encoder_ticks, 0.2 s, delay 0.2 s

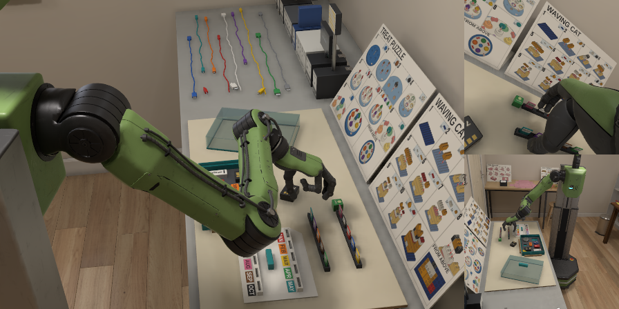R joints 4 44 101 -105 87, 408 -514 912, -2 -12 -99, 0 -99 12, 57, tips 15 11 124, 24 82 126, 7 83 125, -10 40 65. Torso joints 757. Base. Camera -741 -501 1789, 82 12 -55, 11 -99 -5
2088,2546,3199,858,3040,57,15,11,124,24,82,126,7,83,125,-10,40,65,757,0,0,2048

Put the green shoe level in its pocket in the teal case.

2091,2544,3199,856,3038,57,15,11,125,24,82,126,7,83,125,-10,40,66,757,0,0,2014
